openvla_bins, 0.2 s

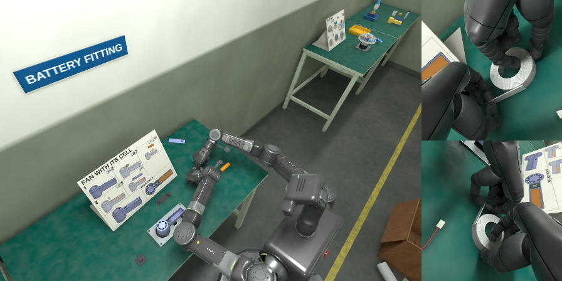R -55 158 1409, -12 70 71, -67 46 -58, 4, tips 15 33 124, 16 60 125, 6 44 66, -9 41 58, -21 40 53. L -86 232 1369, -8 66 74, 80 49 -36, 0, tips 18 -38 106, 19 -51 107, 7 -44 68, -10 -40 61, -21 -40 55. Base. Camera 1177, 8 -66 -74

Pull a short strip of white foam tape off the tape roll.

128 128 128 128 128 128 0 128 128 128 128 128 128 128 128 126 127 129 128 128 128 127 127 129 127 128 128 128 0 128 128 128 128 128 128 128 128 127 128 128 128 128 128 128 128 128 128
